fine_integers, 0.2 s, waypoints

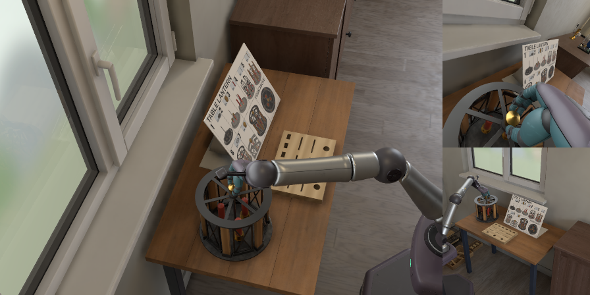R 729 102 245, 24 10 -96, 39 -92 0, 23, tips 15 26 124, 24 64 125, 6 64 125, -10 43 56, -22 42 51. Base. Camera 410 1055 1631, 22 -60 -77, -96 -28 -5
72879,10212,24495,-29999,-6170,-4008,2316,1458,2563,12426,2409,6408,12528,561,6351,12491,-992,4302,5610,-2195,4206,5063,0,0,0

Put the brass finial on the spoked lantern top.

72846,10193,24663,-29992,-6160,-4009,2754,1458,2263,12426,2409,6708,12528,561,6651,12491,-1003,4324,5606,-2160,4208,5053,8,3,0
